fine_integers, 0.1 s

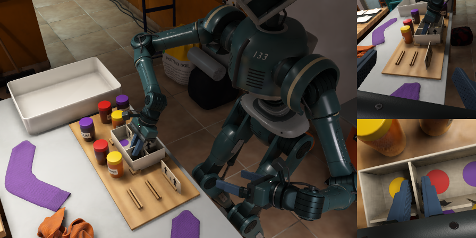R 503 -116 51, 48 0 -88, 0 -100 0, 16. L 392 295 236, 32 -90 -29, -90 -18 -41, 110. Base. Camera 852 754 993, -40 -64 -65, -85 53 0
50304,-11586,5146,-30398,-22,-7795,1629,39207,29518,23580,14792,-16424,15095,11000,0,0,0

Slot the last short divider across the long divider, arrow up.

50220,-11538,7946,-30377,-154,-7790,2029,39193,29492,23562,14792,-16424,15095,11000,-14,17,1
